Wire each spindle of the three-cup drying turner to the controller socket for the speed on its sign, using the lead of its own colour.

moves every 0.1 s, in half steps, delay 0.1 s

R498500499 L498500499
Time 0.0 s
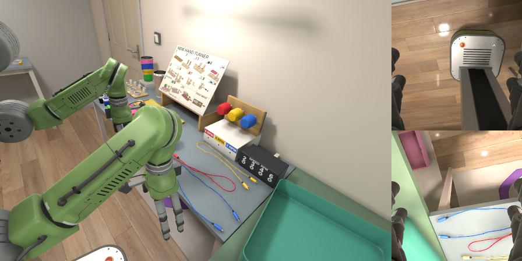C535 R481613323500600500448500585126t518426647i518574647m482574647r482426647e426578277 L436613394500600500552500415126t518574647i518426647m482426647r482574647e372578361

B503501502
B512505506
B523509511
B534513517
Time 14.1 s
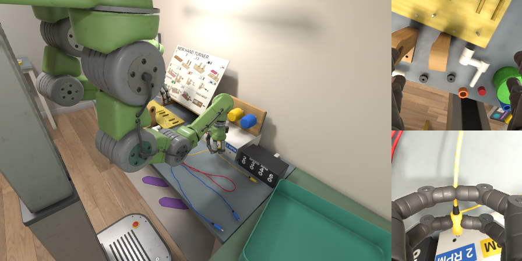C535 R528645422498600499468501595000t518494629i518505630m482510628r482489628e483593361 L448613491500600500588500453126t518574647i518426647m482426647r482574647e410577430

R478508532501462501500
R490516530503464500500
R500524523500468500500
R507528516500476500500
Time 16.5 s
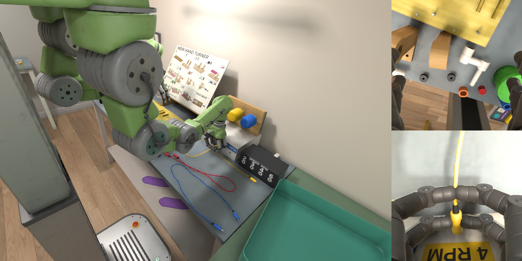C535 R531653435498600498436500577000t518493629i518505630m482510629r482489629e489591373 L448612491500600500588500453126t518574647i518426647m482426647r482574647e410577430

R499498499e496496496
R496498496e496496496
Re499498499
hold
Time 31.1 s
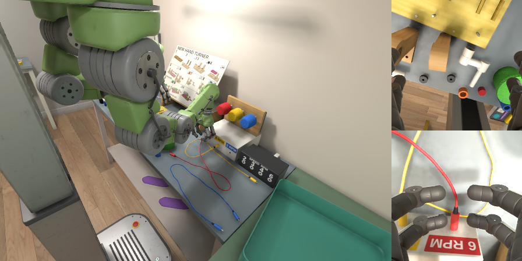C535 R513645444495600494422500562021t519482630i518519630m482519631r482481631e484587379 L448613491500600500588500453126t518574647i518426647m482426647r482574647e410577430

R476496473500464500500
R476498473501464499500
R478498474501462499500
R476496476501462499500
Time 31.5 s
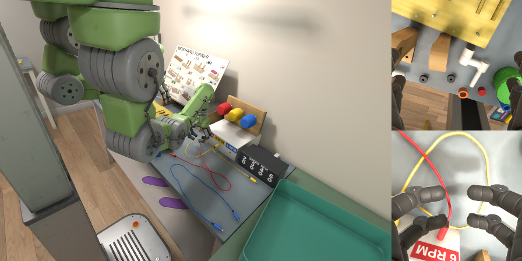C535 R508644439497600494407500538021t519482630i518519630m482519631r482481631e480589373 L448613491500600500588500453126t518574647i518426647m482426647r482574647e410577430

R475498474500464500500
R476500476501464501500
R475500477501462501500
R476498478501462499500
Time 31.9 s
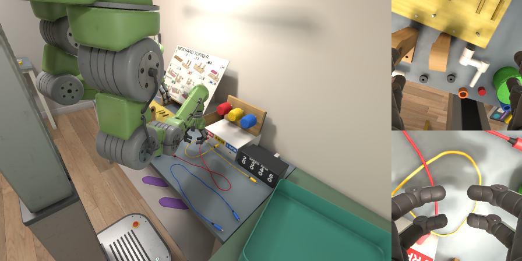C535 R503644434499600495401500510021t519482630i518519630m482519631r482481631e476590367 L448613491500600500588500453126t518574647i518426647m482426647r482574647e410577430

R476500478501464499500
R475500480501464501500
R473500478501462501500
R475500480503462500500
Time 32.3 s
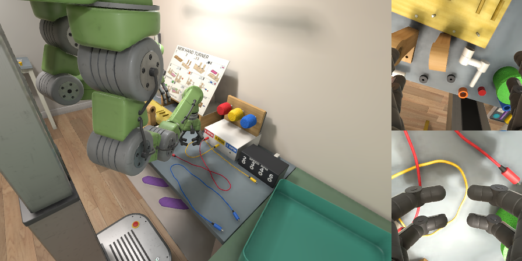C535 R498644430501600496402500482021t519482630i518519630m482519631r482481631e473591361 L448613491500600500588500453126t518574647i518426647m482426647r482574647e410577430

R475504480501464501500
R476504481501464501500
R476506481501464501500
R475508483501462501500
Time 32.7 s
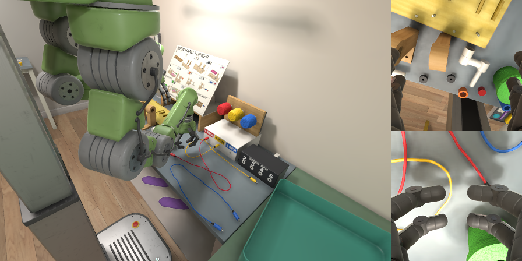C535 R493645426501600498411500455021t519482630i518519630m482519631r482481631e470591355 L448613491500600500588500453126t518574647i518426647m482426647r482574647e410577430

R475512483501462501500
R476514484501464501500
R478518486501464501500
R479520487501464501500
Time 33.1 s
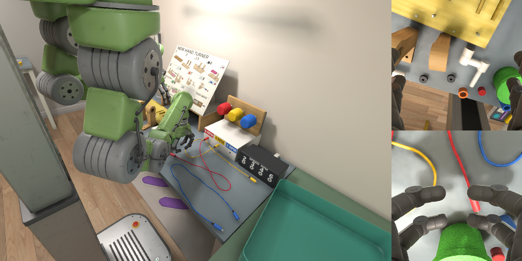C535 R487648423501600499427500432021t519482630i518519630m482519631r482481631e468592350 L448613491500600500588500453126t518574647i518426647m482426647r482574647e410577430

R482522490501464501500
R485520490501470501500
R487514490501476501500
R493508493501484501500
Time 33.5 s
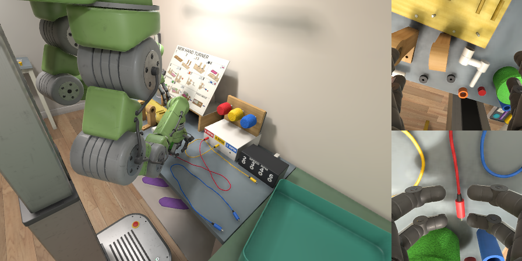C535 R484652421500600500446500416021t519482630i518519630m482519631r482481631e467593346 L448613491500600500588500453126t518574647i518426647m482426647r482574647e410577430

hold
R499500499
hold
hold
R500510500
